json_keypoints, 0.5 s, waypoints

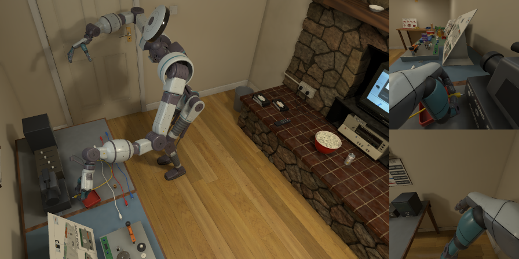R 600 -409 1108, 14 56 -82, 96 -27 -1, 119, tips 21 -14 152, 30 130 154, 6 130 154. L 852 601 815, 54 5 -84, 9 -100 0, 0, tips 25 -41 133, 28 -68 136, 9 -55 81. Base. Camera 754 1659 2218, -37 -63 -68, -89 45 7
{"right": {"points": [582.8, -476.5, 1205.6, 533.2, -390.9, 1108.4, 667.2, -428.0, 1106.8], "thumb": [21.4, -13.6, 151.9], "index": [29.9, 129.7, 153.6], "middle": [5.8, 130.3, 154.5]}, "left": {"points": [786.8, 594.8, 915.3, 852.8, 591.3, 814.6, 850.9, 611.2, 814.7], "thumb": [24.9, -41.3, 133.3], "index": [27.7, -67.8, 135.7], "middle": [9.0, -54.9, 81.4]}, "base": [0.0, 0.0, 0.000]}

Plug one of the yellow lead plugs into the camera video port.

{"right": {"points": [582.7, -476.5, 1205.7, 533.1, -390.9, 1108.5, 667.0, -428.0, 1106.9], "thumb": [21.2, -13.5, 151.9], "index": [30.0, 129.5, 153.6], "middle": [5.7, 130.2, 154.5]}, "left": {"points": [800.9, 595.3, 915.8, 866.9, 591.5, 815.2, 865.0, 611.9, 815.2], "thumb": [25.9, -44.8, 132.1], "index": [28.4, -63.8, 133.6], "middle": [9.0, -54.9, 81.6]}, "base": [0.0, -0.1, 0.000]}
